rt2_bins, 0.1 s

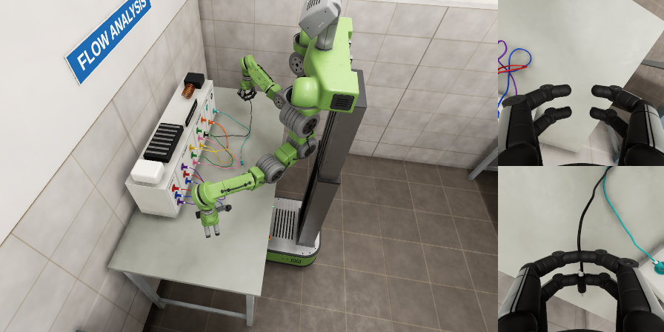R 397 -444 140, 2 -3 -100, 80 60 0, 0, tips 18 -6 131, 18 4 131, -18 11 129, -18 -11 129. L 375 496 193, 0 0 -100, -40 92 0, 26, tips 18 21 131, 18 -21 130, -18 -21 131, -18 21 131. Base. Camera 125 1012 1284, 11 -62 -78, -98 -18 0

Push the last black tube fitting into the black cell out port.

0 138 137 135 127 128 157 255 128 128 128 128 128 128 128 128 128 128 128 128 128 128 128 128 128 128 202 128 128 128 128 128 128 128 128 128 128 128 128 128 128 128
